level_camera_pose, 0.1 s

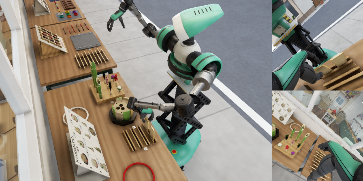R -149 772 1555, 0 100 0, -91 0 -42, 96, tips 15 -12 123, 21 106 124, 4 106 125, -13 107 122, -28 104 102. L 73 1135 945, 0 100 -1, -90 -1 -43, 25, tips 15 -27 124, 24 -67 125, 6 -67 126, -10 -40 66, -21 -39 60. Base. Camera 1241, 0 67 74, 100 0 0
R463693639500600500409500458096t500500500i500500500m500500500r500500500l500500500 L518784486500600499410499457025t500500500i500500500m500500500r500500500l500500500 B500500500

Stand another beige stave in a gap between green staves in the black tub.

L518784486499600499410499457023t500497500i500502500m500502500
